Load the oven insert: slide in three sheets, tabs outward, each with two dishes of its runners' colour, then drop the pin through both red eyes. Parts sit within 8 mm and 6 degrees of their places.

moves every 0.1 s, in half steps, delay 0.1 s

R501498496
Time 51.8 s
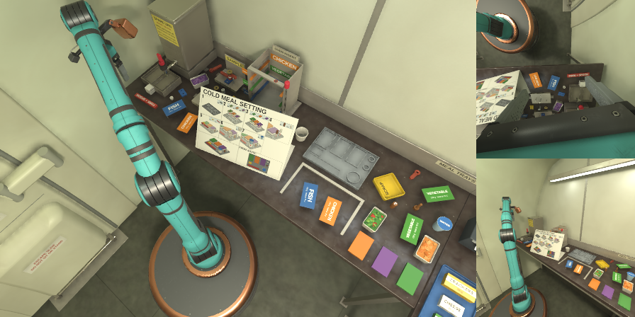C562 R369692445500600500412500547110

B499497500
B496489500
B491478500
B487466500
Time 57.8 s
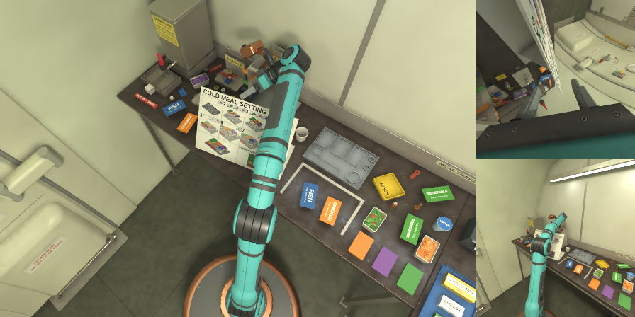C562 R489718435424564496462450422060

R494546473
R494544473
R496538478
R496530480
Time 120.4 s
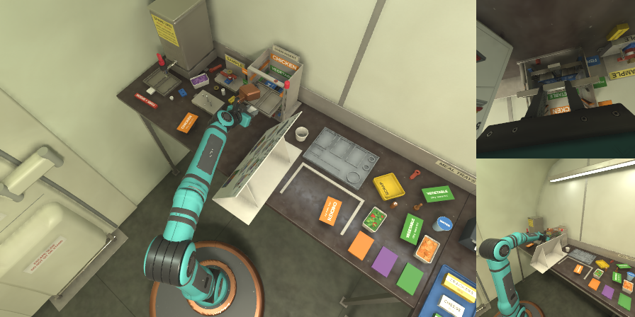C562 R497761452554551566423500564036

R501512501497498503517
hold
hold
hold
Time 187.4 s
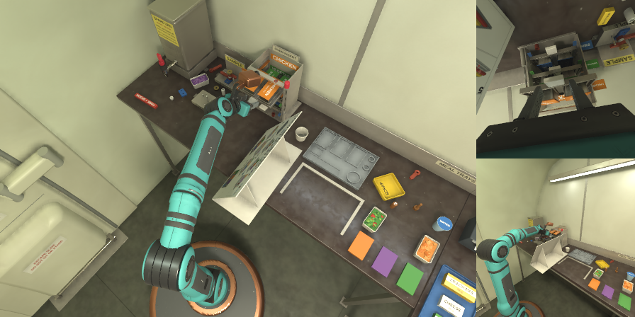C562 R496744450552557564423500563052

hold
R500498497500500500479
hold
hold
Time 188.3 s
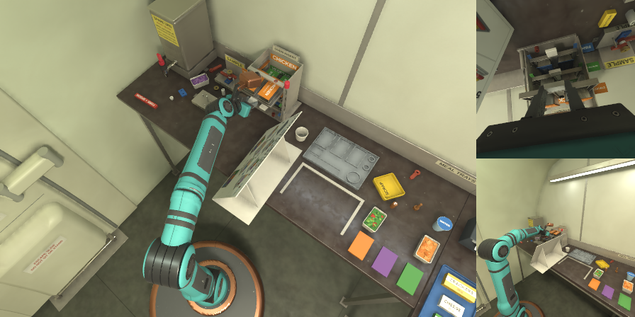C562 R497745451552558563423500563036

R534474540
R540482546
R543488548
R546494551
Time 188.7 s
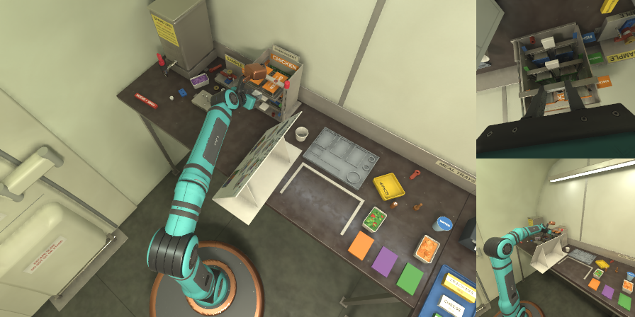C562 R502742458552558563422500563036

R543494551
R537496543
R529496531
R517496517
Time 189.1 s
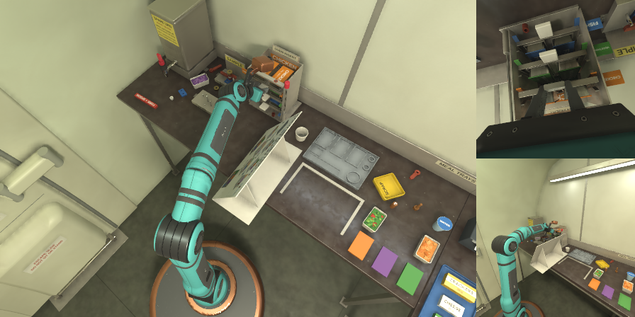C562 R509742467552558563423500563036

hold
hold
R501496501501500499516
hold
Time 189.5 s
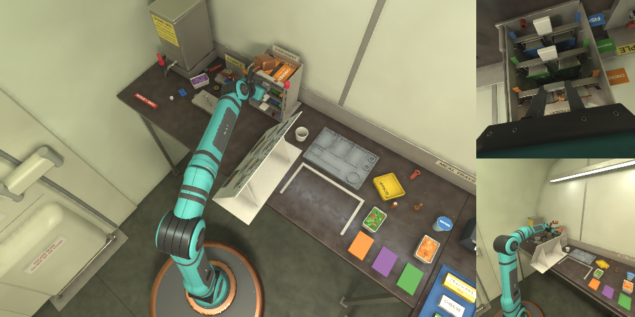C562 R511742468551558563422500563036

hold
R500498497
hold
hold
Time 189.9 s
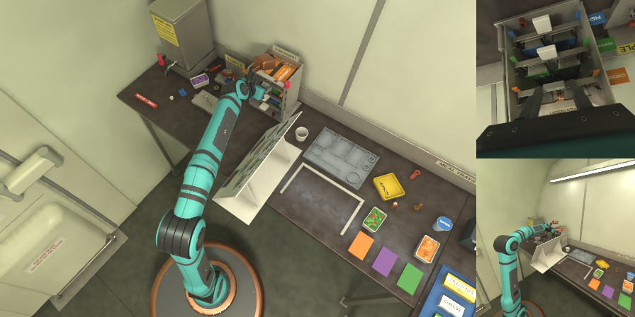C562 R511742469552557564422500563052

hold
R489480482
R478460467
R477430453
R487410451503500500500
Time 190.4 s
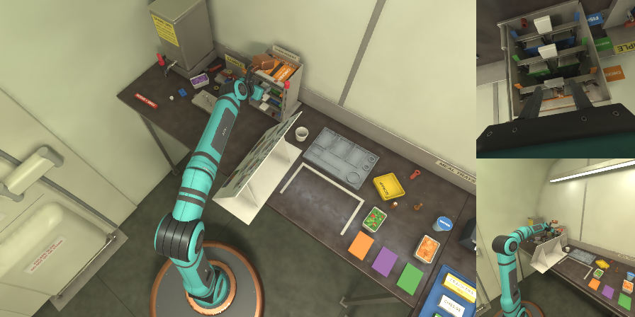C562 R509738466552557564422500563052

R509394457505500497500
R530386460507500495493
R551404457508500494500
R568430450508500494500
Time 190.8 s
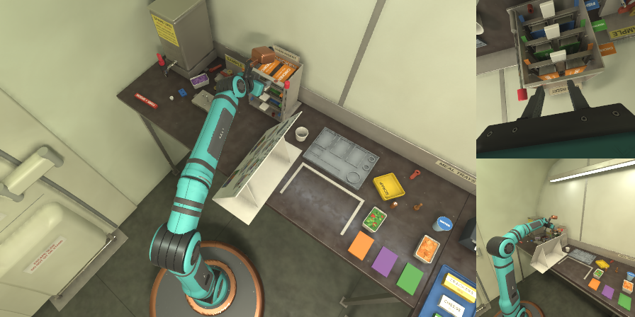C562 R510722459553554565422500563045

R579470441508500494500
R580498440508500494500
R568516448
R547518462
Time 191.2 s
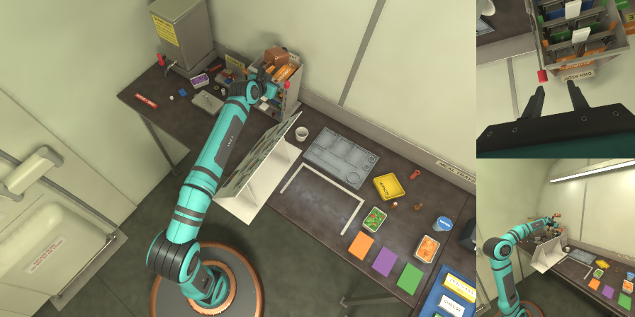C562 R523717450554550568422500563045

R526510477
hold
hold
hold
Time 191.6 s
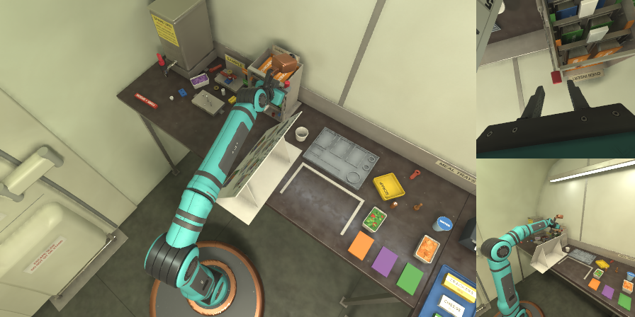C562 R528719446555549568422500563045

hold
hold
R499498499
hold
R497498497
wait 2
R508506509
R518516522
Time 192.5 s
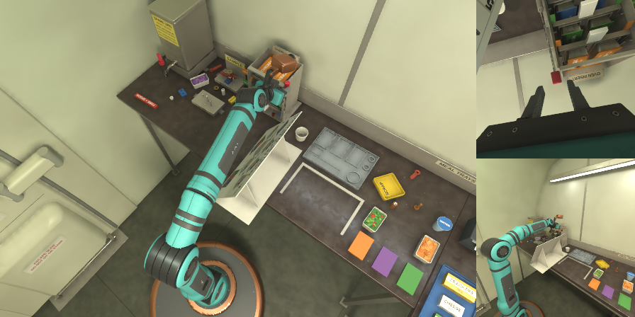C562 R528719446555549568422500563045

R527524532
R529526536
R524520530501500499500
R520518523
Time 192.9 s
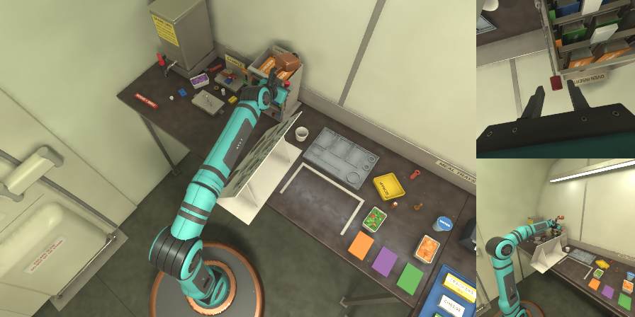C562 R532723452555549568422500563045

R512510513
hold
hold
R500498497500500500460
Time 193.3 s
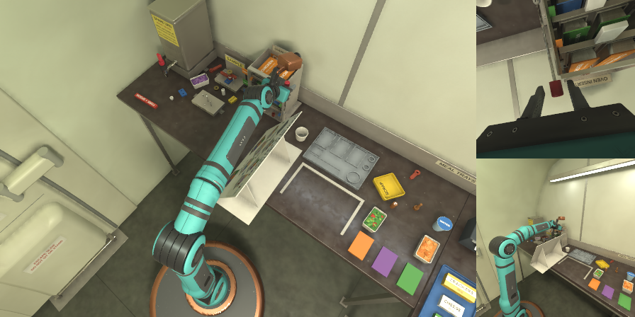C562 R534725454555549568422500563045

R500498497500500500460
R500498497500500500461
hold
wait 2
R499472499
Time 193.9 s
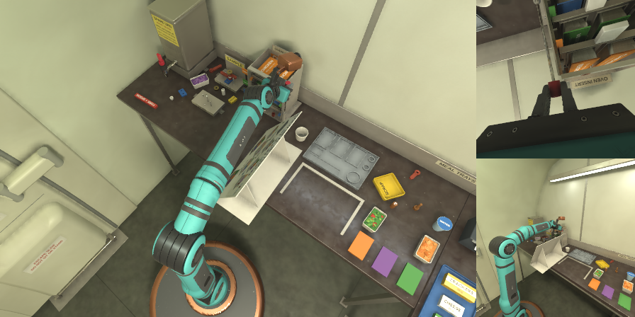C562 R534725454555549568422500563021

R499444499
R499404499
R500378497
R500358497
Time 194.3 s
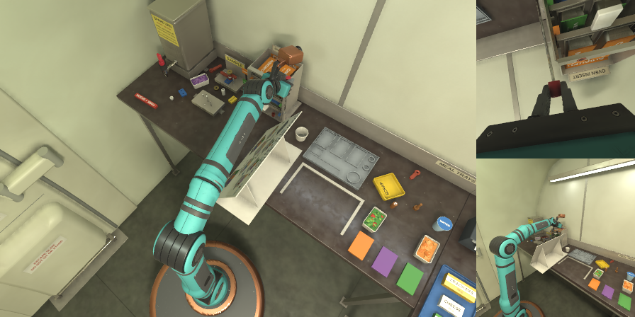C562 R534716454555549568422500563021

R499350499
R499346499
R500348500500500500500
R500350500
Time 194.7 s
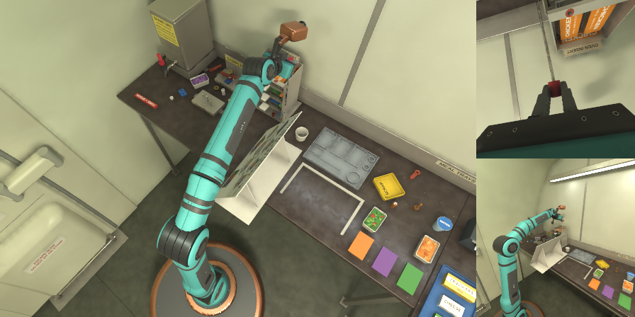C562 R534691454555549568422500563021

R500354500
R497370500
R495392503
R478428516
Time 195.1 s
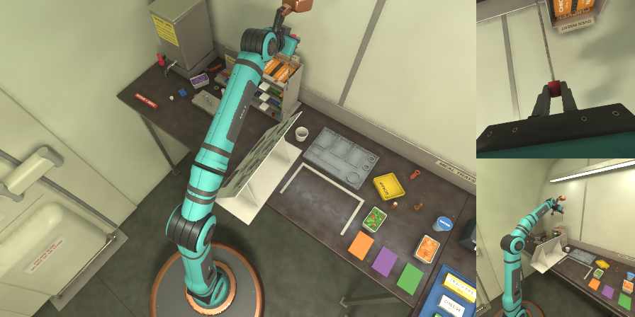C562 R534668455555550567422500563021

R461458529
R444482542
R442494545500500500500
R455508535
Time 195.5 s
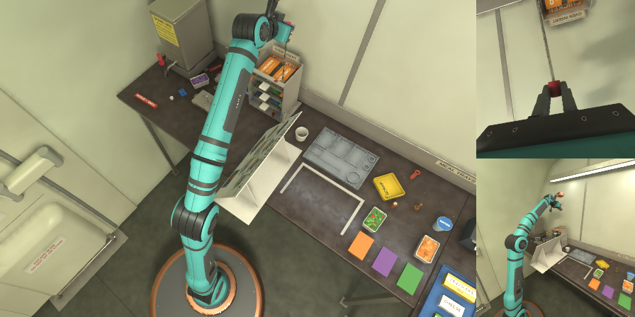C562 R527661461555549568422500563021

R473516521
R486514507
hold
hold
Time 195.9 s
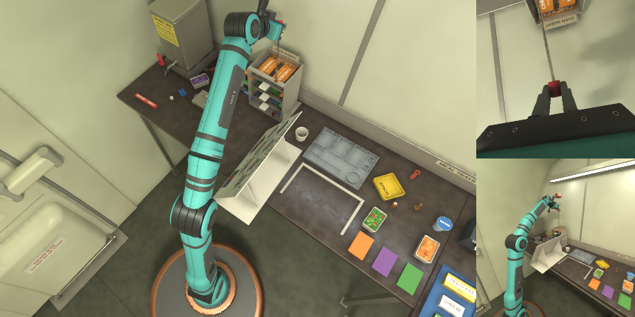C562 R523663464555550568422500563021

hold
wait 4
R501496496
hold
hold
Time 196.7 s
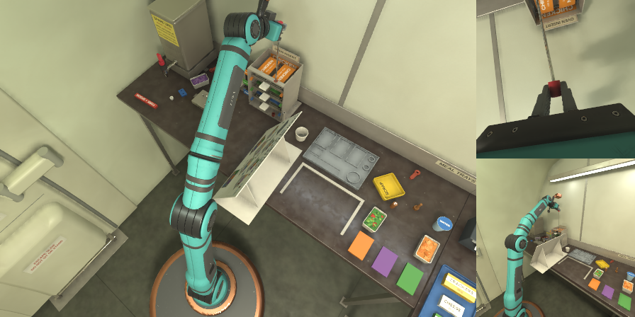C562 R523664464555550567422500563021

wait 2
R500500497
R500504497
R500506497
R500508497
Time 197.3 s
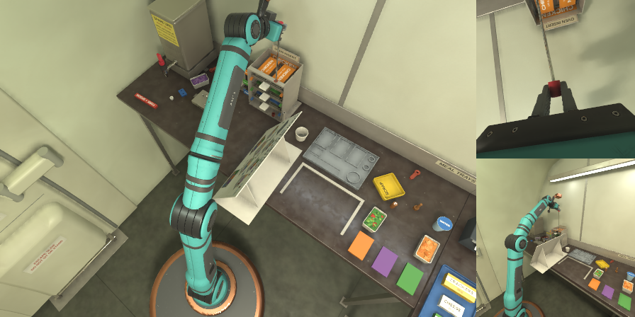C562 R523664464555550567422500563021

R500508497
R500510497
R500510497
R500510497
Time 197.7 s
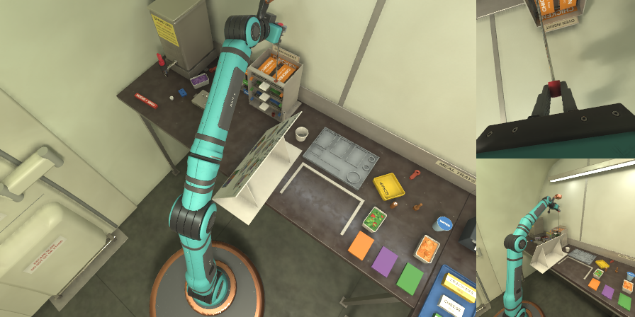C562 R523666464555550567422500563021

R498506496
hold
R498500496
hold
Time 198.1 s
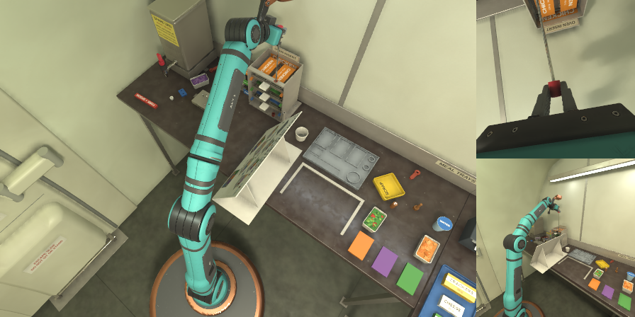C562 R523668464555550567422500563021

hold
hold
R500520497
R500544497
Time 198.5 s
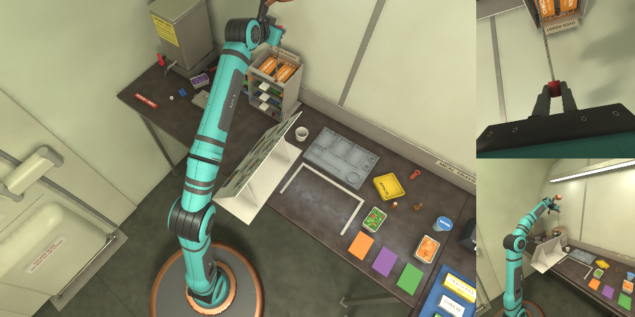C562 R523668464555550567422500563021

R498572496
R498586496
R498596496
R498600496
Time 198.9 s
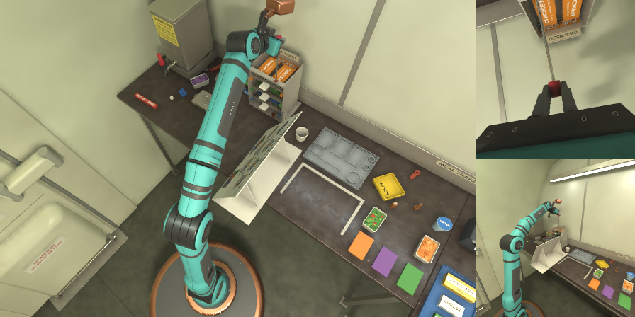C562 R523680464555549568422500563021

R498602496
R498602496
R500600497
R500600497
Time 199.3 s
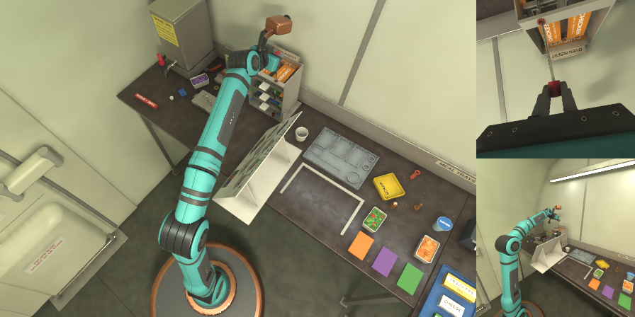C562 R523697463555549568422500563021

R500596497
R500590497
R500572497
R501554499
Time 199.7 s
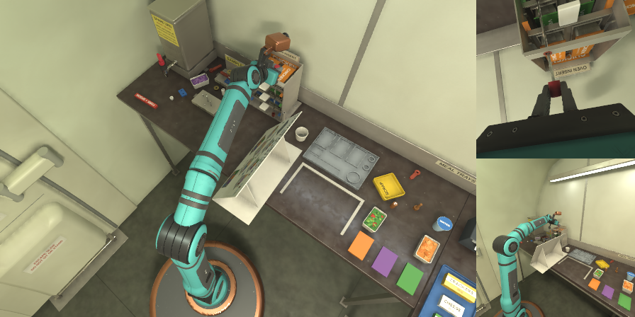C562 R523714464555549568422500563021

R500530497
hold
hold
hold
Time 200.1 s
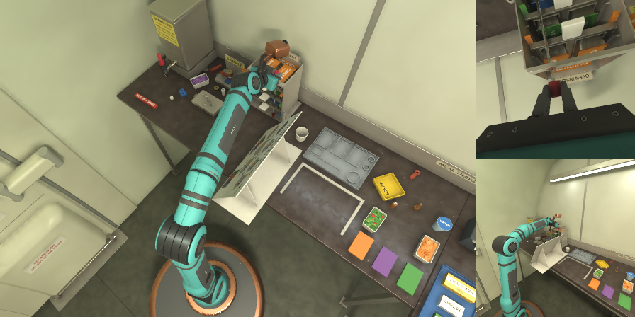C562 R523719464555550568422500563021

hold
R500498500
R500502500
R500508500
R500510500
R500512500
R500510500
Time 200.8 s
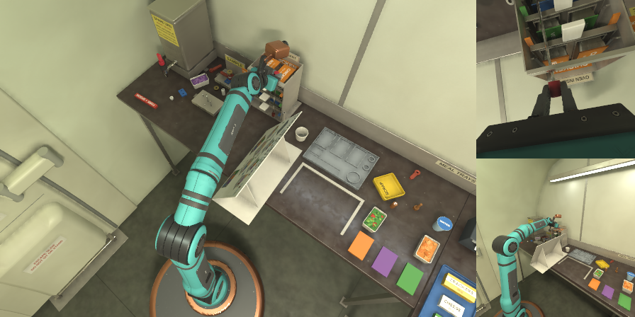C562 R523721464554550567422500563021

R501510499
R501510499
R501494499
hold
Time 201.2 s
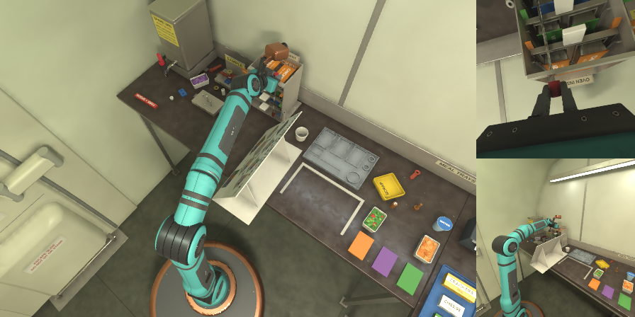C562 R523722464555550568422500563021

hold
hold
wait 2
R501486499
R501478499
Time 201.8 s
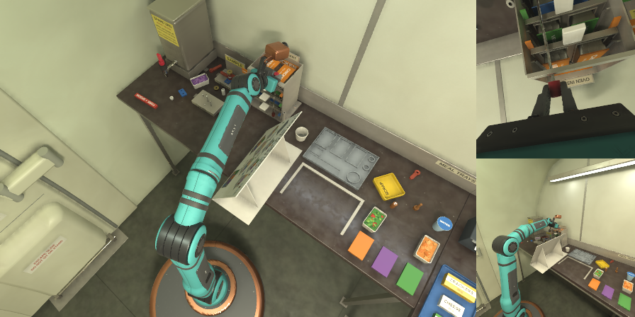C562 R523722464554550567422500563021

R501476499
hold
hold
hold
